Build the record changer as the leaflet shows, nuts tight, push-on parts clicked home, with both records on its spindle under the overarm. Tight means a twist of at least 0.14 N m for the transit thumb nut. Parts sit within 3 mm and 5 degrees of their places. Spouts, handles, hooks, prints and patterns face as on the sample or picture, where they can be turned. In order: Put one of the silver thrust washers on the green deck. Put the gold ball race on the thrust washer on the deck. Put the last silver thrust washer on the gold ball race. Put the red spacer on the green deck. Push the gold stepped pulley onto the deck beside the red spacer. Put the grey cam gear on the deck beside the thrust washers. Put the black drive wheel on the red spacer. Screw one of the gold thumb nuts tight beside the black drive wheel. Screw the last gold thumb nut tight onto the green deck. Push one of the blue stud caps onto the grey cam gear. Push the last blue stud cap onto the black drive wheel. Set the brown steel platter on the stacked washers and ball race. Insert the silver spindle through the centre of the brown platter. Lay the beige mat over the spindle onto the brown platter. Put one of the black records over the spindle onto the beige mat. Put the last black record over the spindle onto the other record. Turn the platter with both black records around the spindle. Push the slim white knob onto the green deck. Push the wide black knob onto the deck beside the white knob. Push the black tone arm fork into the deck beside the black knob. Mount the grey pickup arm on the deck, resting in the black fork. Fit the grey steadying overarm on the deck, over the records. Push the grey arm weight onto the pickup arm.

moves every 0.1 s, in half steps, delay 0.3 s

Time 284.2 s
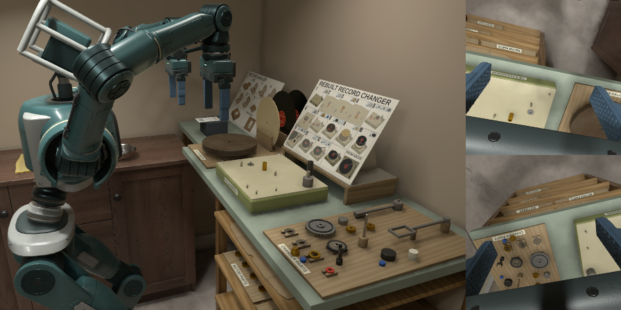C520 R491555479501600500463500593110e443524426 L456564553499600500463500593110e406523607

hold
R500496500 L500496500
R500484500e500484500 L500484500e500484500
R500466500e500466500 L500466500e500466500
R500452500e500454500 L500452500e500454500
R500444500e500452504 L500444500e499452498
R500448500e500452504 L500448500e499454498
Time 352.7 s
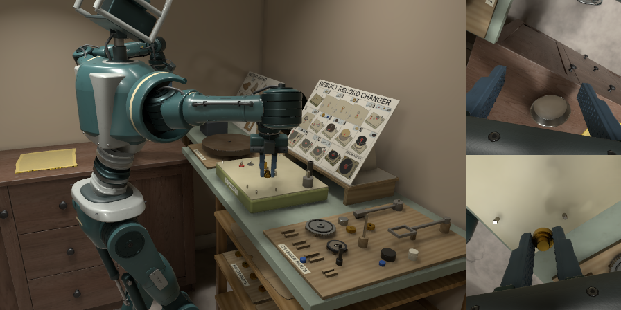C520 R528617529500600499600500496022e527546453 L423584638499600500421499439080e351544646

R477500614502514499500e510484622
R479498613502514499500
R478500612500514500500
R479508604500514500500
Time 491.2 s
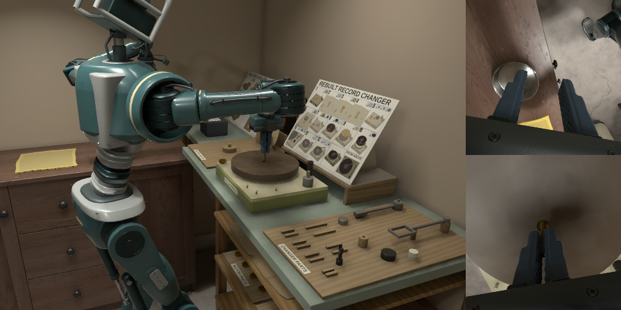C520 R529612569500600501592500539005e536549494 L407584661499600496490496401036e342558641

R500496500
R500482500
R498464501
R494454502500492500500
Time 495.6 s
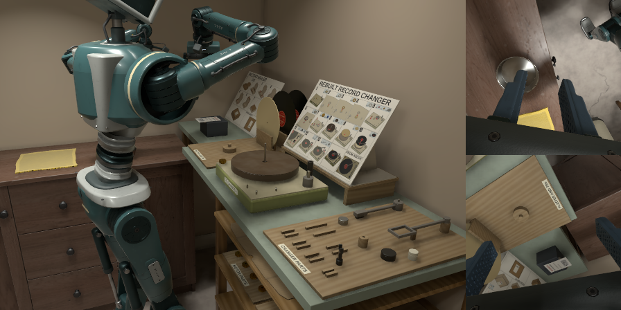C520 R474554600498596528400500492110e521518528 L407572661499600496489495401036e342546641

B499501496
B499504488
B498508478
B497511469
B496513460
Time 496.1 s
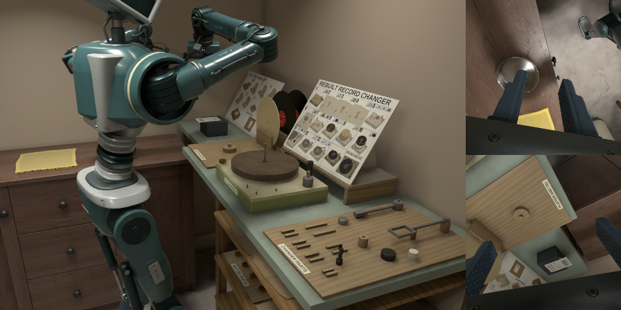C520 R474554600498596528400500493110e521518528 L407571661499600496489496401036e342546641

B496516451
B496519443
B496521437
B495523431
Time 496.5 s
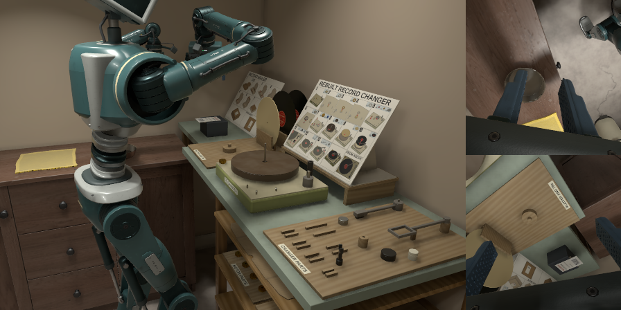C520 R476554597500596528400500501110e517518521 L415572664499600496481495402036e349546649

B495525426
B495526421
B495527417
B494528415
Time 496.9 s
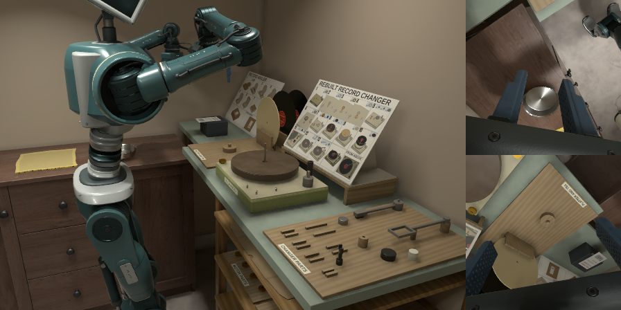C520 R482554590506596528402500521110e508518509 L436571668498600496461495408036e365546665

B494528415
B494528416
B495528416
B495527419
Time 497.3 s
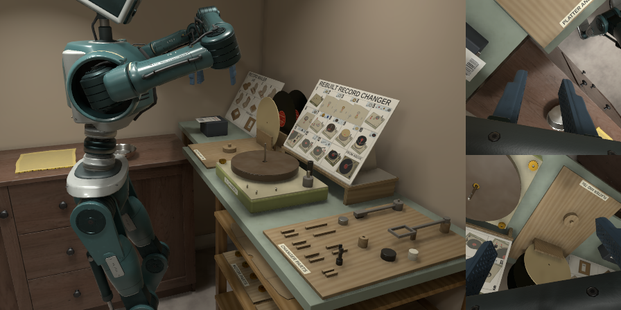C520 R487554579512596525410500544110e493518495 L461571666497600497440495420036e391546680

B495526423
B495524427
B495522432
B496520439
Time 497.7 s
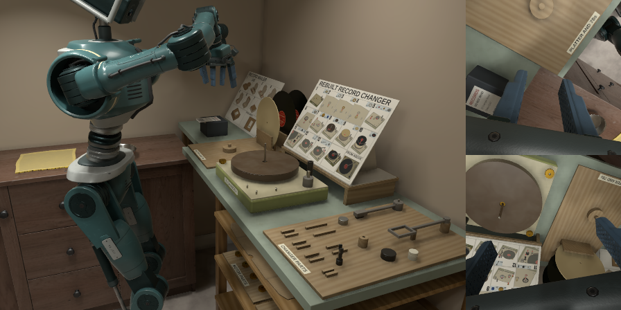C520 R489554569518596522423500564110e475518485 L485572659496600497423495437036e420546689

R500500500 B496518447
B496515455
B497512464
B498509472
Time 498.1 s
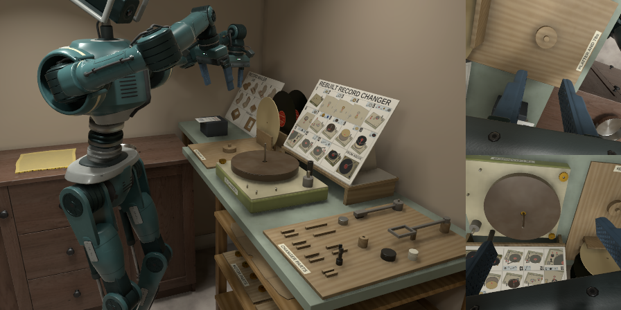C520 R489554559522596518437500577110e458518480 L502571649496600498412495452036e446546691

B499506481
hold
hold
hold
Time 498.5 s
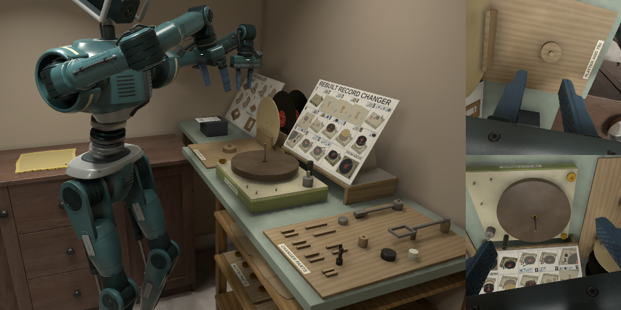C520 R488554555523596516444500583110e449518479 L509571643496600498408495461036e460546690

hold
hold
L514504512
L531510526
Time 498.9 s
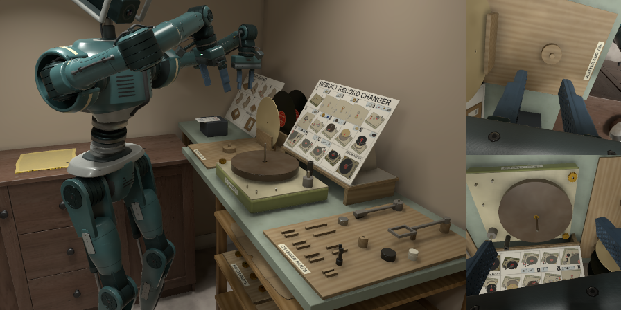C520 R488554555524596515445500584110e447518479 L510571642496600498408496462036e461546690

L553516543
L569520555
L577520563
L577518563
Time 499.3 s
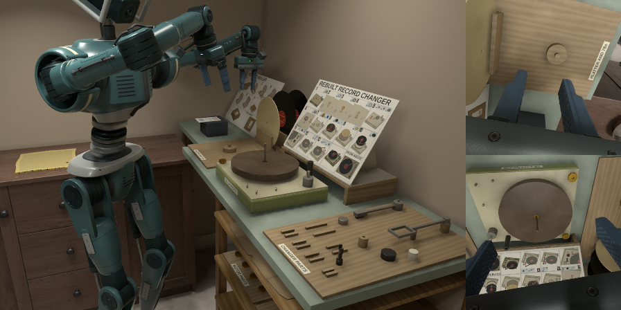C520 R488554555524596515445500584110e447518479 L514573646496600498408495462036e462546689

L573514560
L564512553
L541516535502502499500
L520518516
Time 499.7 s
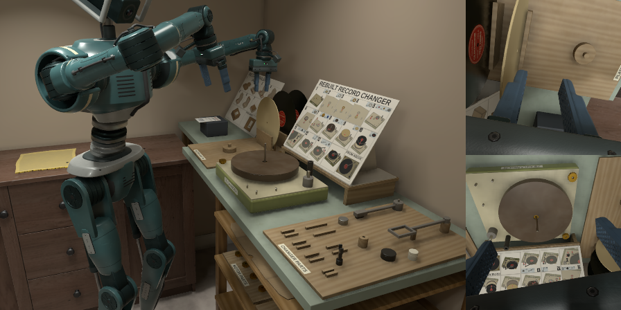C520 R488554555524596515445500584110e447518479 L530577658495600498408495462036e465542688

L506512504
hold
L500500500
hold
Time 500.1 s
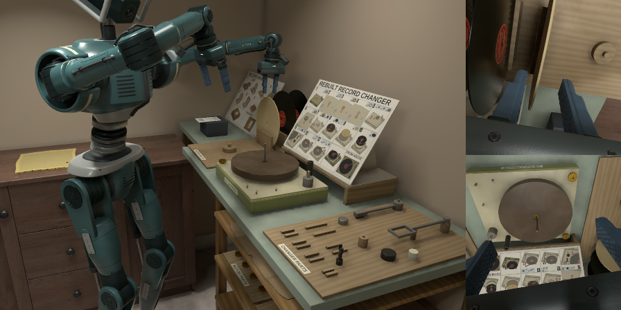C520 R489554555524596515445500584110e447518479 L537580665495600499407495463036e469538685

L501502502
L502510504
L502522506499498498500
L502528506
L499528503
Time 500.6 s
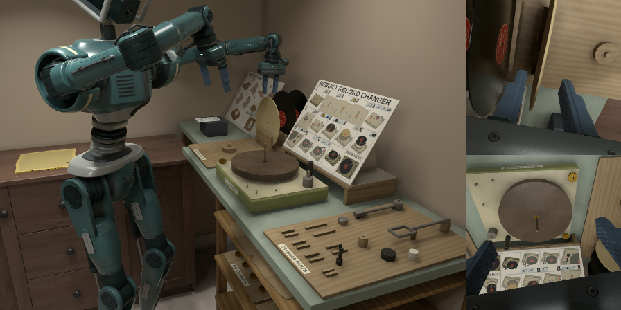C520 R488554555524596515445500584110e447518479 L537580665495600499407495463036e469538685

L500526500
L500522500
L500512500
hold
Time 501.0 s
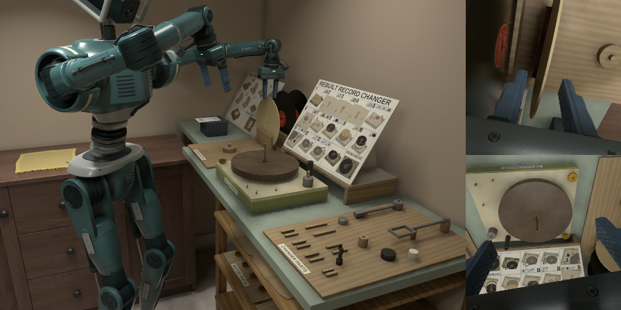C520 R488554555524596515445500584110e447518479 L538586666496600498408496462036e468540686

hold
L500500500500500500464
hold
hold
hold
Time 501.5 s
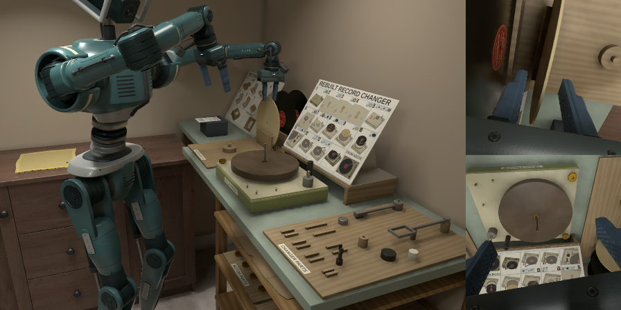C520 R488554555524596515445500584110e447518479 L538588666496600498408496462036e468540686

hold
hold
hold
hold
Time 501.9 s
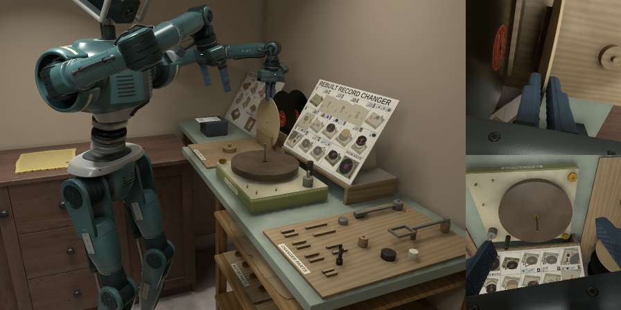C520 R488554555524596515445500584110e447518479 L538588666496600498408496462004e468540686

L502478499
L502454499500500500500
L503434501
L501428502
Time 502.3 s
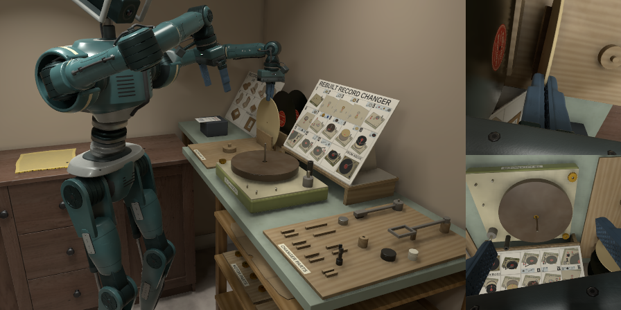C520 R488554555524596515445500584110e447518479 L538588666496600498408496462002e468540686

L499426498500498500500
L492430492498494505500
L470448469490482517500
L445470443484466529500
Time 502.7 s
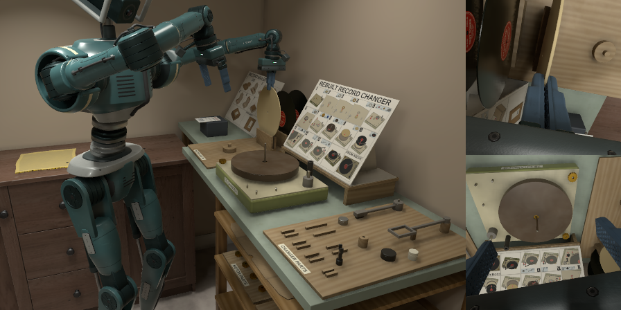C520 R488554555524596515445500584110e447518479 L538576666496600498408496462002e469538685

L440484421476458536500e503490497
L449486406471454539500
L464482396468452537500
L477482386465450536500
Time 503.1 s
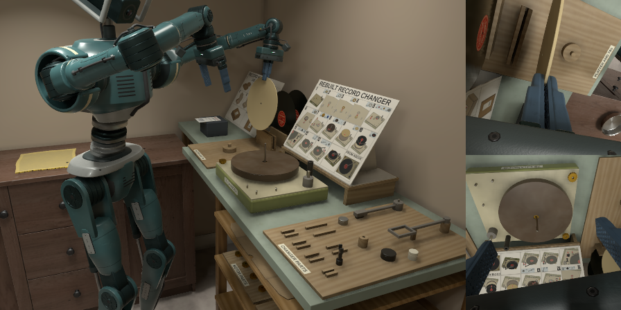C520 R488554555524596515445500584110e447518479 L530565658483598489417480448002e471535684

L497480382461450532500
L513478382457450527500
L531476383454452524500
L543474386452452520500
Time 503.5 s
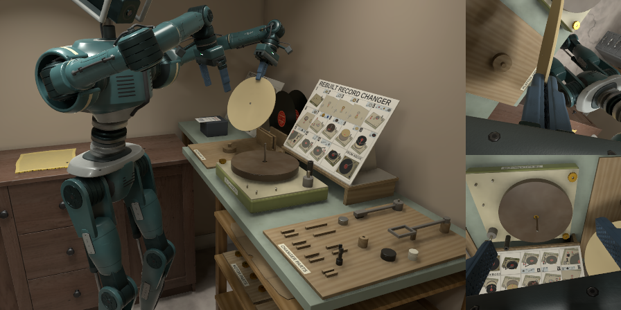C520 R488554555524596515445500584110e447518479 L524562639469588463443452433002e473534683

L557474393451452517500e508500494
L567474402449452513500
L574474412447454507500
L576480422443456505500
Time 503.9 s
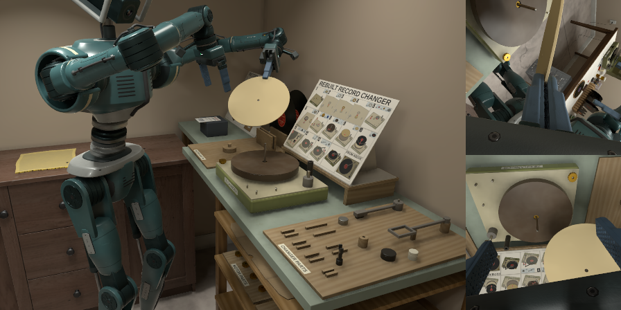C520 R489554555524596515445500584110e447518479 L530556612476562425481421441002e475534681

L565494433440464502500
L545516448443472498500
L513562464458482498500
L481606480475492498500
